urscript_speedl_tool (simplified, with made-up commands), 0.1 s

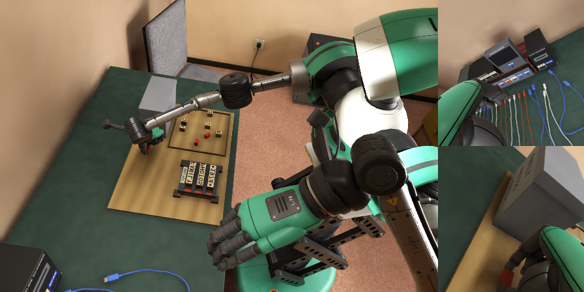R -151 867 744, 0 100 0, 21 0 98, 9, tips 15 27 125, 16 60 126, 7 43 74, -10 40 66, -21 39 60. L 106 453 220, 0 100 0, 98 0 19, 96, tips 15 12 123, 21 -106 124, 4 -106 125, -13 -107 122, -28 -104 102. Base. Camera 902, 9 74 67, 99 -12 0

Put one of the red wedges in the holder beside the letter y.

right: speedl(in_tool([-0.096, -0.088, -0.101, 0.00, 0.00, -0.98]), a=5)
right: rq_move(255)
right: set_thumb([-0.001, 0.026, -0.011])
right: set_index([0.000, -0.016, -0.008])
right: set_middle([0.000, 0.000, 0.000])
right: set_ring([0.000, 0.000, 0.000])
right: set_little([0.010, 0.000, -0.001])
left: speedl(in_tool([0.000, 0.000, 0.000, 0.00, 0.00, 0.00]), a=5)
left: rq_move(0)
left: set_thumb([0.000, 0.000, 0.000])
left: set_index([0.000, 0.000, 0.000])
left: set_middle([0.000, 0.000, 0.000])
left: set_ring([0.000, 0.000, 0.000])
left: set_little([0.000, 0.000, 0.000])
set_base([0.000, 0.000, 0.00])
